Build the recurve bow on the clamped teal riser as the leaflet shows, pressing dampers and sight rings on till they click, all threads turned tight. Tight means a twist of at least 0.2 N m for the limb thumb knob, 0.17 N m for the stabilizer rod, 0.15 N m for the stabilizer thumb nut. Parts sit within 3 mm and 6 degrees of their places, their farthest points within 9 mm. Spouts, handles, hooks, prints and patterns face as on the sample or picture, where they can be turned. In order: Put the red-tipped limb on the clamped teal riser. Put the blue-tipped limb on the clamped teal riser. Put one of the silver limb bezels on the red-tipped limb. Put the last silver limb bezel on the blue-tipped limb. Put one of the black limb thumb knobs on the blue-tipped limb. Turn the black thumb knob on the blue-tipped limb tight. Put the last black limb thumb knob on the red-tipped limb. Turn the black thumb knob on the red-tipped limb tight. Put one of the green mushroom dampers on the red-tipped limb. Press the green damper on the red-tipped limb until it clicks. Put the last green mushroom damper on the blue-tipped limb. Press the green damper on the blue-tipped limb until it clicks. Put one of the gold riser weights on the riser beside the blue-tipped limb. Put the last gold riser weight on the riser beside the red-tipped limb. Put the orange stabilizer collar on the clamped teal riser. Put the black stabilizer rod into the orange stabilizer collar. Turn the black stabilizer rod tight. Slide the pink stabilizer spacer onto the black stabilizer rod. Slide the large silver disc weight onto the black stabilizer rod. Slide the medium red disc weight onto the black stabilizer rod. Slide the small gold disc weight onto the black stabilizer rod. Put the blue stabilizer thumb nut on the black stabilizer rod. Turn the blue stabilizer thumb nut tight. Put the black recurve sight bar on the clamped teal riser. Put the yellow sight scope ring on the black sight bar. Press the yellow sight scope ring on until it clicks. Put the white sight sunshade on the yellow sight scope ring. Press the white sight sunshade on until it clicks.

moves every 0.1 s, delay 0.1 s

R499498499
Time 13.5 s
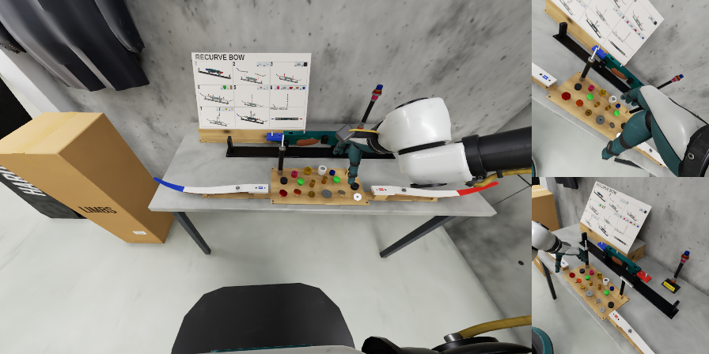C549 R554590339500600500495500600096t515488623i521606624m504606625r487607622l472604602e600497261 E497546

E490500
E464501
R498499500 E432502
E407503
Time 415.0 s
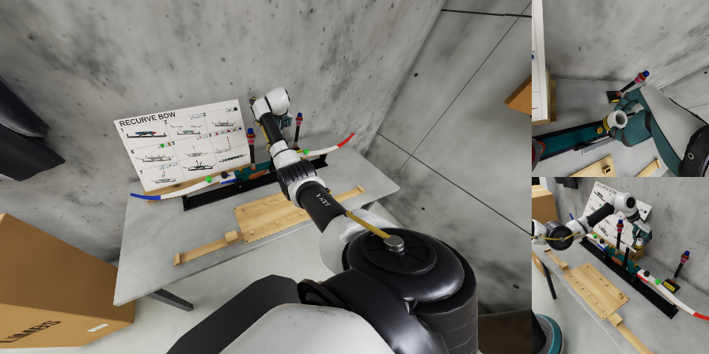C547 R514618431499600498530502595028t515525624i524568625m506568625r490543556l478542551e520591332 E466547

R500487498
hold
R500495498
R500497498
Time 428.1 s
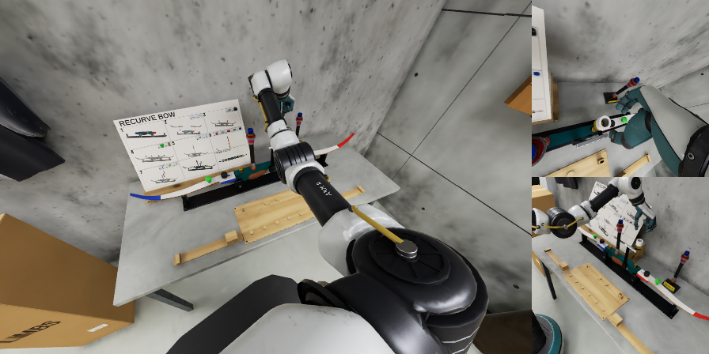C547 R514599431498600493530507595041t515519624i523575625m506574626r491540566l478539559e517579337 E466547

hold
hold
hold
hold
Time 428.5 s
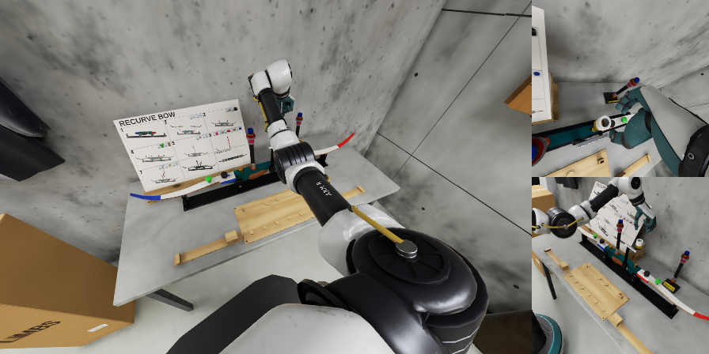C547 R514599431498600493530507595041t515519624i523575625m506574626r491540566l478539559e517579337 E466547

done
